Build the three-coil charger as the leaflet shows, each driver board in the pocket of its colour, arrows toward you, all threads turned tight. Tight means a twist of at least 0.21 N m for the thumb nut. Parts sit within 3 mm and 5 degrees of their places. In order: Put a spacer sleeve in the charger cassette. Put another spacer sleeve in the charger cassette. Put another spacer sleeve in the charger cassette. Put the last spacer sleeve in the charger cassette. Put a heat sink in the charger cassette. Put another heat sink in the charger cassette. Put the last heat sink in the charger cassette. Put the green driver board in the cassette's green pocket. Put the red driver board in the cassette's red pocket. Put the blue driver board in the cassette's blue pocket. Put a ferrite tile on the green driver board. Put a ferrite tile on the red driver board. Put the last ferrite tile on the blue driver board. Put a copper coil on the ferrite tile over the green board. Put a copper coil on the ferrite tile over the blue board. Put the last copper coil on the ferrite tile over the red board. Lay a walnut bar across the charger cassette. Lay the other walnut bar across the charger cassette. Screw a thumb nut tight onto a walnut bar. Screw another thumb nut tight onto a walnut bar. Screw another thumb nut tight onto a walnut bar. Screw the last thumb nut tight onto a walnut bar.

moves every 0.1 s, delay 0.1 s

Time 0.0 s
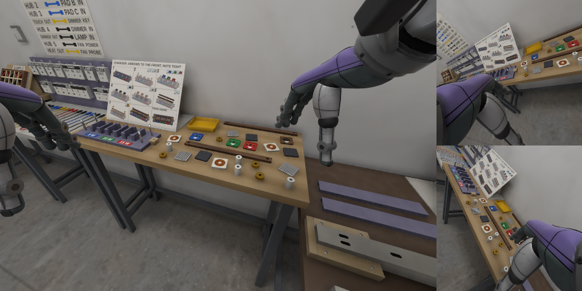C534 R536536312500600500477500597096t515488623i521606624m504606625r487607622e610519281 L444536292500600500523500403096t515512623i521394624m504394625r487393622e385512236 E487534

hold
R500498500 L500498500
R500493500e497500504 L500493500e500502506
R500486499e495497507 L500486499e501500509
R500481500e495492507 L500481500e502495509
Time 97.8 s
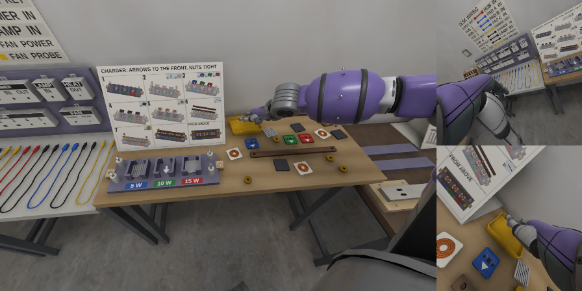C549 R539611367513599500466505594028t558603573i526641600m504652604r483643599e602535306 L404532217500600500553500415096t515512623i521394624m504394625r487393622e417530138 E468549

Rt494488514i502482515m501419517r503451522
Rt485482518i502476518m501395477r506406502
Rt478483514i502482512m501423441r507409453
Rt482489507i501490505r505450439
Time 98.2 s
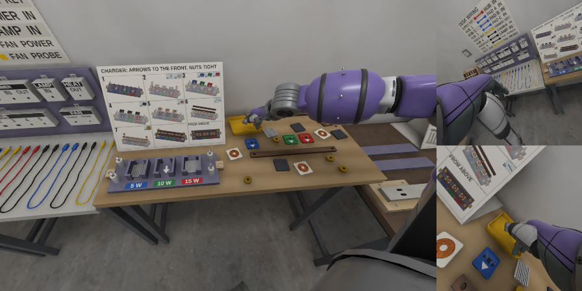C549 R539611367513599500466505594000t543586592i529618618m505542589r489547599e602535306 L404532217500600500553500415096t515512623i521394624m504394625r487393622e417530138 E468549

Rt489496501i500492503
Rt497497500m500500494r500501488
Rt500496501m500501497
R508502499501501501500i500499501
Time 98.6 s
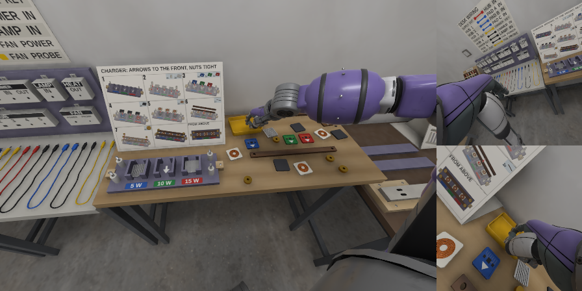C549 R539611367513599500466505594000t533580594i529610621m505540565r490538559e602535306 L404532217500600500553500415096t515512623i521394624m504394625r487393622e417530138 E468549

R522506498504504504500t500498501
R534510498506506506500
R540512497506507507500
R541512497506507508500
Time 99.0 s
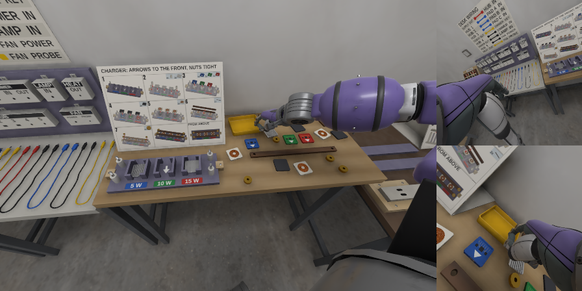C549 R552615366505600506474495596000t533578595i529610621m505541564r490538559e608533298 L404532217500600500553500415096t515512623i521394624m504394625r487393622e417530138 E468549

R538512498506506508500
R527508498504504506500
R512504499
R503501500
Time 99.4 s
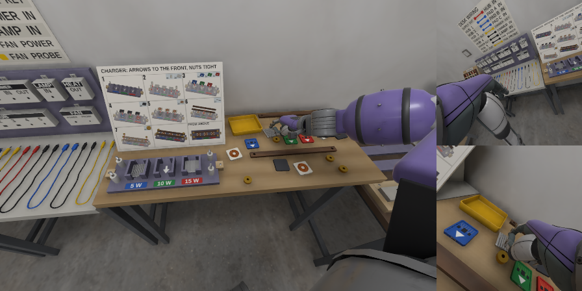C549 R563619365497599512480488597000t533578595i529610621m505541564r490538559e612530293 L404532217500600500553500415096t515512623i521394624m504394625r487393622e417530138 E468549

hold
hold
R501506501
R501512502500501499500
R501512501
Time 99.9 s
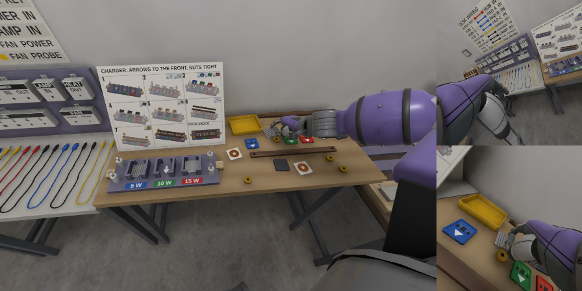C549 R564620366498599512481488597000t533578595i529610621m505541564r490538559e612531294 L404532217500600500553500415096t515512623i521394624m504394625r487393622e417530138 E468549

R500510500
R500507500
R500504501
R501503504
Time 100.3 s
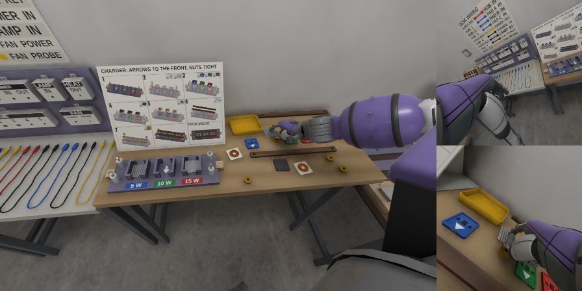C549 R564624366498599512481488597000t533578595i529610621m505541564r490538559e611532295 L404532217500600500553500415096t515512623i521394624m504394625r487393622e417530138 E468549

R502503507
R503502510
R503502510i499499500
R504502510
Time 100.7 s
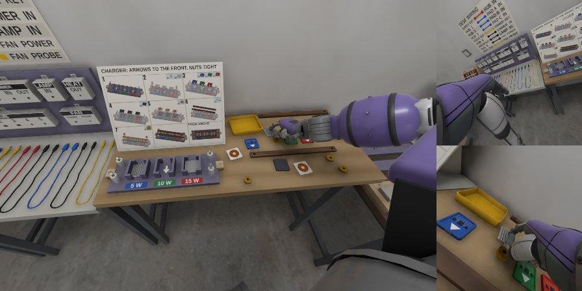C549 R565624369498599513481487597000t533578595i529611621m505541564r490538559e610533297 L404532217500600500553500415096t515512623i521394624m504394625r487393622e417530138 E468549

R504502510i499498501
R504502510
R503502509499500500500
R502500506
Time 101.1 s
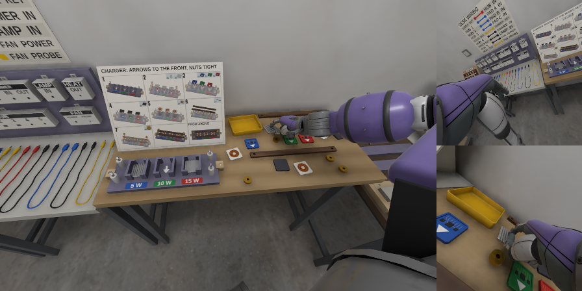C549 R566624373498599513481487597000t533578595i529610621m505541564r490538559e609533298 L404532217500600500553500415096t515512623i521394624m504394625r487393622e417530138 E468549

R501498502
R501492500
R500484500i499499500
R500479500
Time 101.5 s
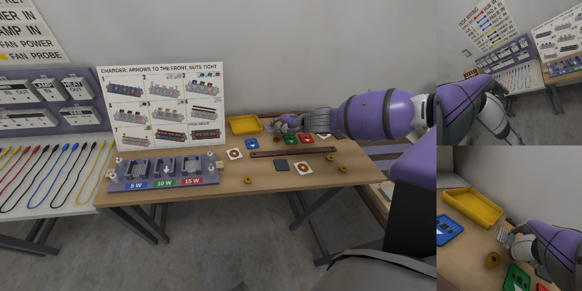C549 R566622374498599512481488597000t533578595i529609622m505541564r490538559e610532296 L404532217500600500553500415096t515512623i521394624m504394625r487393622e417530138 E468549

R500479500i500501500
R500488500
hold
hold
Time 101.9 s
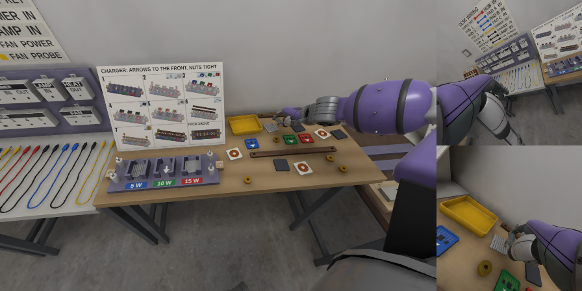C549 R566615374498599512481488597000t533578595i528610622m505541564r490538559e611530294 L404532217500600500553500415096t515512623i521394624m504394625r487393622e417530138 E468549

R500496500
R500493500
R500495500
hold
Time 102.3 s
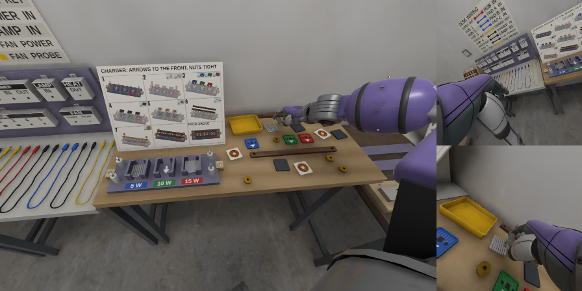C549 R566613374498599512481488597000t533578595i528610622m505541564r490538559e612530294 L404532217500600500553500415096t515512623i521394624m504394625r487393622e417530138 E468549

hold
R500500500
Rt499493507i498500500m500500501
Rt497472524i494499501m500500504r500500501
Rt490436531i492497502m501500506r500501503
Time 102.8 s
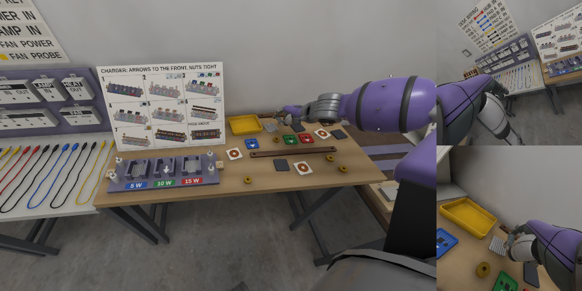C549 R566613374498599512481488597000t532569605i526610622m505540565r490538559e612530294 L404532217500600500553500415096t515512623i521394624m504394625r487393622e417530138 E468549

Rt488428521i493495502m501503508r500501504
Rt486441505i493496501m500503507r500501504
Rr500502504
Rt494485496m500501502
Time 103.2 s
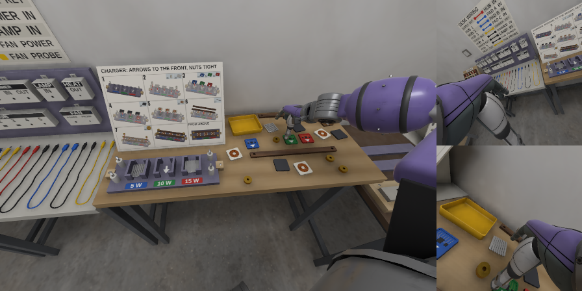C549 R566613374498599512481488597065t517494625i516605624m506543574r490539564e612530294 L404532217500600500553500415096t515512623i521394624m504394625r487393622e417530138 E468549

Rr500501502
hold
hold
Rt500499500
Rt500502501i499498501
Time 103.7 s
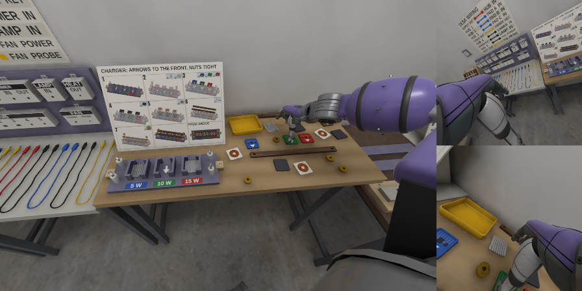C549 R566613374498599512481488597072t515488623i516605624m506544574r490540566e612530294 L404532217500600500553500415096t515512623i521394624m504394625r487393622e417530138 E468549

R499501502500499499500t500512502i499488502
R497502505499499499500i499483498
R496503506498499498500t500511500
R495503507498498498500t500508497i500490489
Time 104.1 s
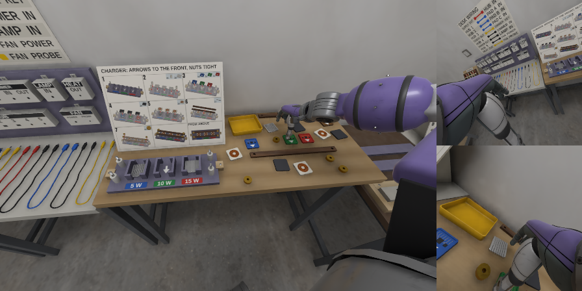C549 R565614376500599510479490597051t515500625i515588623m506544574r490540566e611531296 L404532217500600500553500415096t515512623i521394624m504394625r487393622e417530138 E468549

R495502507499498499500t500509491i500495492
R496502506499498499500t500509487i500496492
R496503506499498498500t500502494i501497494
R496503507499499498500t500503493
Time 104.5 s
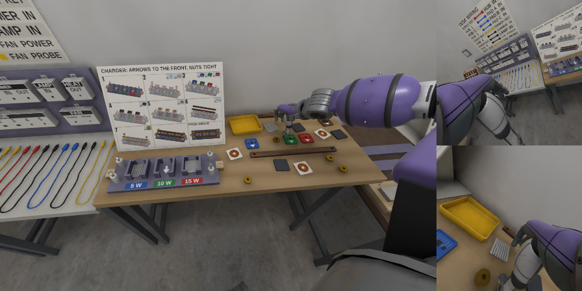C549 R563615379501600508476492597037t515511614i515581612m506544574r490540566e608532299 L404532217500600500553500415096t515512623i521394624m504394625r487393622e417530138 E468549

R496503507499499498500t500504498i500497499m500500499r500500499
R496502507499498498500t500503496i499500500m499500500r499500500
R495502507499498498500i500501500m500500501r500500501
R496502507499499499500m500500501r500500501
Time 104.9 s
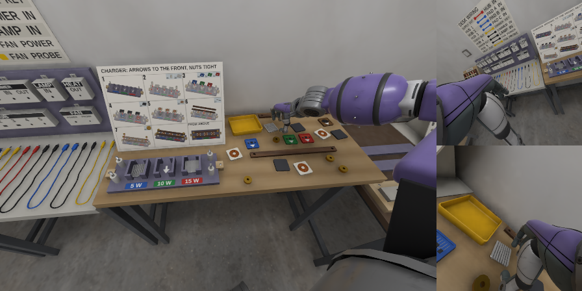C549 R562616382504600507474495596033t515514610i515580611m506544574r490540566e606534302 L404532217500600500553500415096t515512623i521394624m504394625r487393622e417530138 E468549

R495503506498498499500
R496503506498498498500
R496503507499498498500
R496502507499499498500
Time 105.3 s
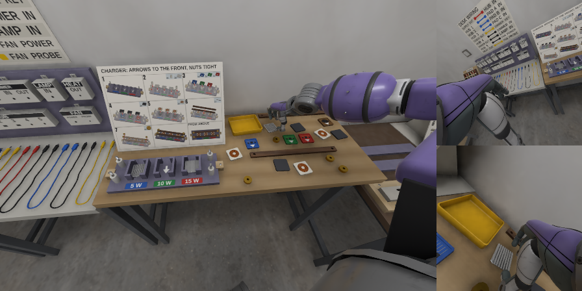C549 R560617384506600504471498596033t515514610i515581610m506544575r490540567e603536305 L404532217500600500553500415096t515512623i521394624m504394625r487393622e417530138 E468549

R495502507499499498500
R496503506499498499500
R497502504
R499501502
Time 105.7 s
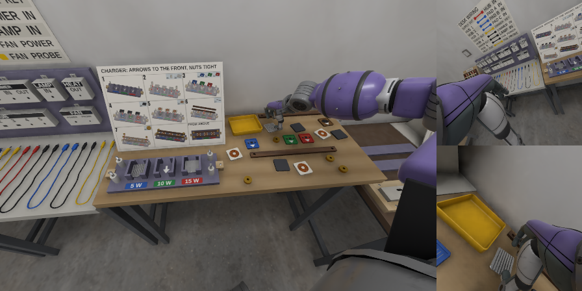C549 R558618387508600503469500595033t515514610i515581610m506544575r490540567e601538307 L404532217500600500553500415096t515512623i521394624m504394625r487393622e417530138 E468549

R500500501500500499500
hold
R500500500500500500500
R500505500
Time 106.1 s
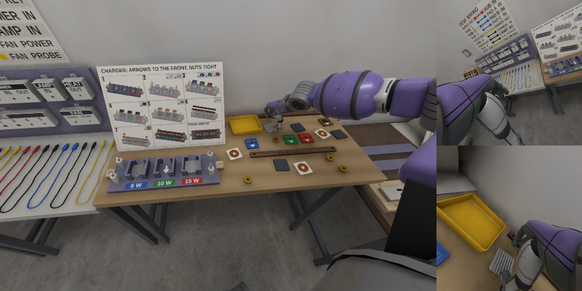C549 R558618387509600503469500595033t515514610i515581610m506544575r490540567e601538307 L404532217500600500553500415096t515512623i521394624m504394625r487393622e417530138 E468549

R501512499
R501515499e495502505
R500514500i500499499
R499510501t501504497i501495497
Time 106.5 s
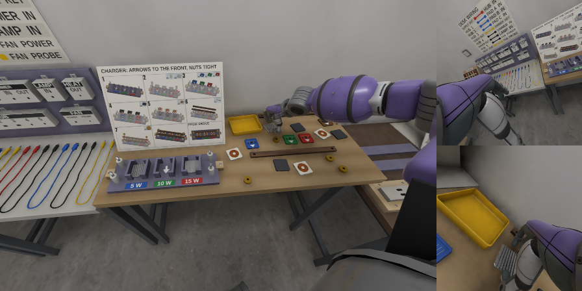C549 R558624387508600503469500595033t515514610i515580610m506544575r490540567e599539309 L404532217500600500553500415096t515512623i521394624m504394625r487393622e417530138 E468549

R500508499
R500504500t501504498i501496499
Ri500499500
R500501500t500505499i500496499m500500498r500500499
Rm500500497r500500497
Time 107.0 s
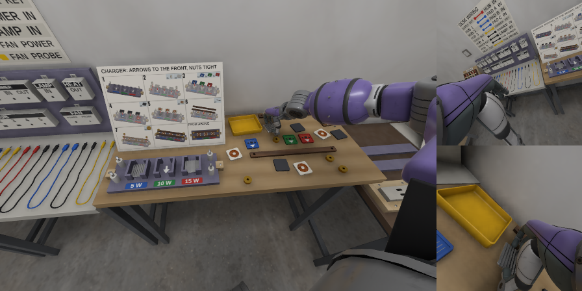C549 R558626387508600503469500595028t516517607i516576608m506544574r490540566e598540309 L404532217500600500553500415096t515512623i521394624m504394625r487393622e418530138 E468549

Ri500495499m500500497
Ri501495499m500500497r500500497
Rr500501498
hold
Rt500505499i501494499m500500498r500501498
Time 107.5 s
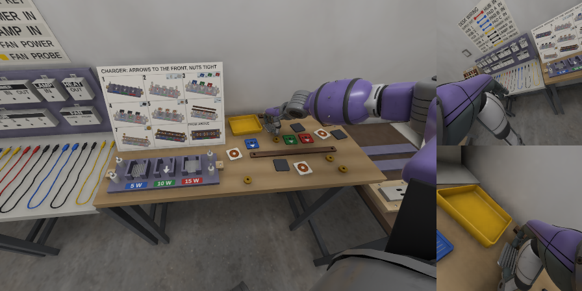C549 R558626387508600503469500595028t516517607i516577608m506544570r490541562e598540309 L404532217500600500553500415096t515512623i521394624m504394625r487393622e418530138 E468549

R499494499
R497483497499500500500
R487475490499501499500t500506499i500493498m500500499r500500499
R474474480499502498500
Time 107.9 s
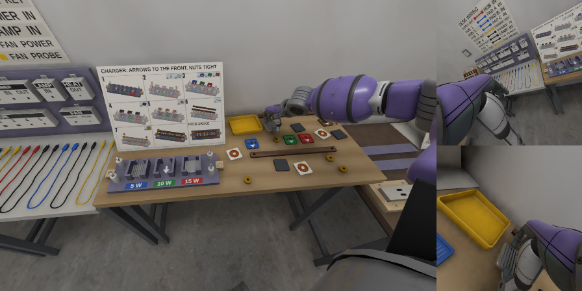C549 R556620385509600502469501595028t516517607i516576608m506544568r490542561e600537308 L404532217500600500553500415096t515512623i521394624m504394625r487393622e417530138 E468549

R464480473498502498500t500508498i501492497m500500498r500500499
R460486469498503498500
R460491468498503498500t501509498i502490497r500500499
R458492467498502498500
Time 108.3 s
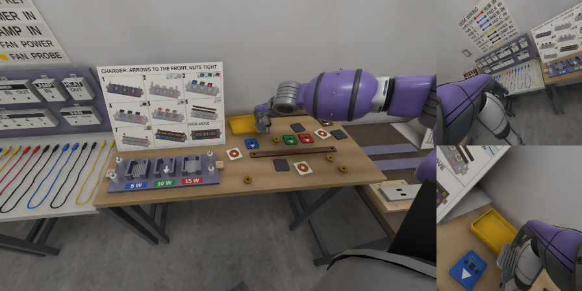C549 R539613371512599500474504596028t516517607i516576608m506544567r490542559e599537309 L404532217500600500553500415096t515512623i521394624m504394625r487393622e417530138 E468549

R458494469498502498500t501510497i502489496m500501498r500501498e483504515
R457494470498503498500e478506518
R456493471498503498500t500512497i501488496m500501498r500501498e473507520
R455494472498502498500e468508521
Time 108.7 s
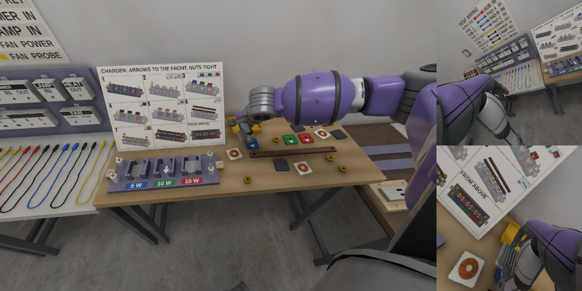C549 R520610358515599497478507597028t517517607i517576608m506545565r490543557e590540316 L404532217500600500553500415096t515512623i521394624m504394625r487393622e417530138 E468549

R454493474499502498500e462508522
R453493475498503498500e458510521
R452493476498503498500e452509520
R452494478498502498500t500512496i502487496m500500499r500500499e449507517
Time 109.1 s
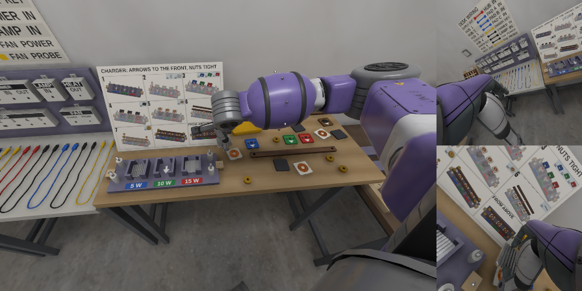C549 R500606346517598494482509598028t517517608i516576608m506545564r490543557e571544325 L404532217500600500553500415096t515512623i521394624m504394625r487393622e417530138 E468549

R453494481499502498500e447506513
R451493481499502498500e444505509
R451494482498502498500e444504505
R449495483498503498500e442503501
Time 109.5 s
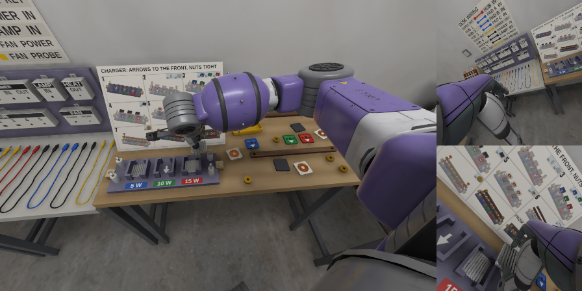C549 R479604338520597491485512598028t517518608i516576608m506545563r490543556e547546329 L404532217500600500553500415096t515512623i521394624m504394625r487393622e417530138 E468549

R450499483499503498500e443504496
R452505483499502498500e446506490
R461515486499502498500e455510488
R475524492e472513489
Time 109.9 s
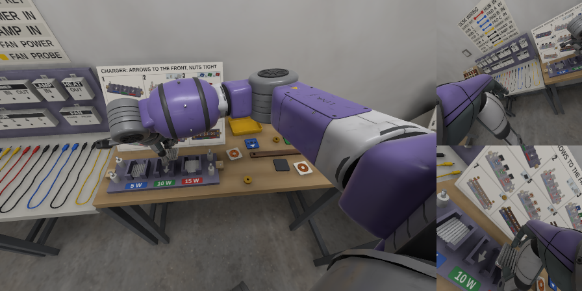C549 R459606331524596488490514598028t517518608i516576608m506545563r490543556e524549326 L404532217500600500553500415096t515512623i521394624m504394625r487393622e418530138 E468549

R488522496500501500500e486511493
R496510499
R500502500
Rt498512496
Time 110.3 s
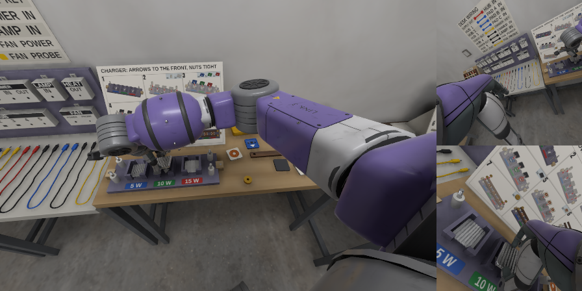C549 R455612330524596488491515599028t517518608i516576608m506545563r490543556e520551324 L404532217500600500553500415096t515512623i521394624m504394625r487393622e417530138 E468549

hold
R500500500500499501500
R501500501500499503500
R502502501500500504500
